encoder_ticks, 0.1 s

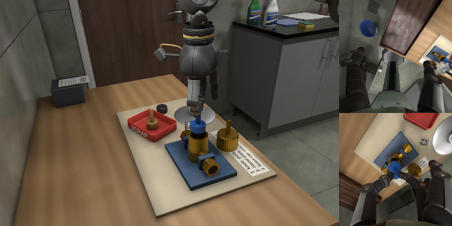R joints -21 124 19 117 -70 26 -73, 425 -419 163, 0 1 -100, -89 -46 0, 6, tips 0 -12 144, 23 79 145, 0 12 146, -23 78 145. L joints 147 -12 -142 61 -67 78 -118, 557 -11 392, 0 0 -100, 0 -100 0, 126, tips 0 76 145, 23 -74 147, 0 -74 147, -23 -74 147. Torso joints 698. Camera 794 -105 428, -58 -65 -50, -72 69 -5
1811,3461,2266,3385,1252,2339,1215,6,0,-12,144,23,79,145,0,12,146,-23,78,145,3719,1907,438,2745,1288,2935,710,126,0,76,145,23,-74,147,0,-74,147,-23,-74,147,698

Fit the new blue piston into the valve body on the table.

1811,3458,2264,3389,1253,2334,1217,0,0,-1,139,23,79,145,0,-6,138,-23,77,145,3719,1907,438,2745,1288,2935,710,126,0,76,145,23,-74,147,0,-74,147,-23,-74,147,698
